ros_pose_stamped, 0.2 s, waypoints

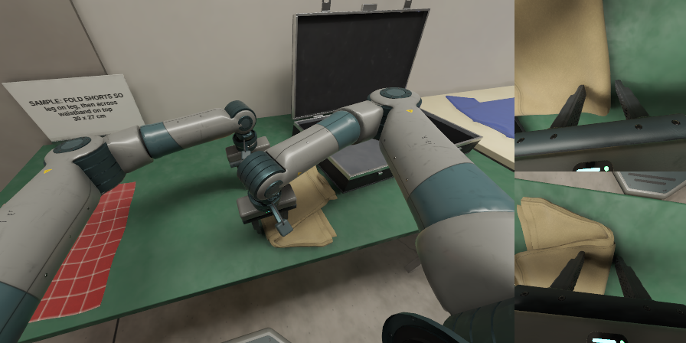R 424 -137 22, 17 -17 -97, 1 99 -17, 63. L 599 -138 21, -1 -17 -99, 0 99 -17, 60. Base. Head -14 43. Camera 136 -22 522, 71 -18 -68, -25 -97 0
right_pose: {position: {x: 0.4237, y: -0.1365, z: 0.0216}, orientation: {x: -0.004, y: 0.993, z: -0.086, w: 0.083}}
right_gripper: {position: 0.0629}
left_pose: {position: {x: 0.5990, y: -0.1384, z: 0.0207}, orientation: {x: -0.003, y: -0.996, z: 0.086, w: 0.002}}
left_gripper: {position: 0.0604}
base: {forward: 0.0000, left: 0.0000, turn_left: 0.000}
head: {pan: -0.252, tilt: 0.750}

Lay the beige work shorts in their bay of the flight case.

right_pose: {position: {x: 0.4237, y: -0.1366, z: 0.0217}, orientation: {x: -0.004, y: 0.993, z: -0.082, w: 0.086}}
left_pose: {position: {x: 0.5992, y: -0.1381, z: 0.0187}, orientation: {x: -0.002, y: -0.997, z: 0.079, w: 0.001}}
base: {forward: -0.0004, left: -0.0005, turn_left: 0.000}
head: {pan: -0.256, tilt: 0.749}
